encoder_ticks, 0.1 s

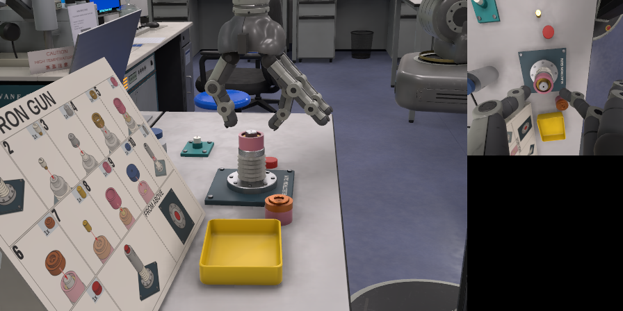R joints -20 42 55 90 -59 80 -124, 386 492 141, 0 0 -100, -100 -5 0, 55, tips 0 -40 176, 30 123 159, 0 38 178, -30 124 157. Torso joints 737. Camera 109 1430 427, 30 -89 -34, -95 -31 -2
1825,2524,2671,3067,1382,2957,637,55,0,-40,176,30,123,159,0,38,178,-30,124,157,737

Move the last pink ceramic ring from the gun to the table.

1823,2539,2660,3081,1376,2930,655,56,0,-40,176,30,125,157,0,38,178,-30,125,157,737
